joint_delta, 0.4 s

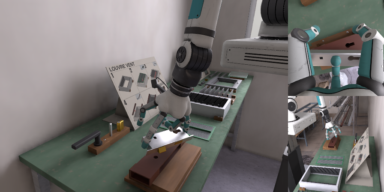R joints -72 40 129 -81 17 -55, 257 366 119, 32 4 -95, -85 -43 -31, 105, tips 0 -73 147, 70 -23 147, 53 69 147, 12 -17 93, -82 -29 147. Torso joints 883. Base. Camera -66 808 423, 63 -70 -32, -74 -67 1

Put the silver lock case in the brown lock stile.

R413524531351532548485t500500500i501500500m487486505r500500500l516509504 B500500500
